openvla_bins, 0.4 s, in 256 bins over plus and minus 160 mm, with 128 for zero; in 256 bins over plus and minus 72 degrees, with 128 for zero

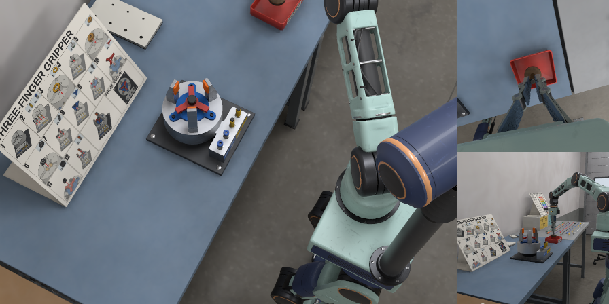R 138 -459 2086, -1 40 92, 52 -78 35, 13. Base. Camera 1849, 1 -39 -92

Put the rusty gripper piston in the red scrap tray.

128 133 149 128 128 128 1 128 128 128
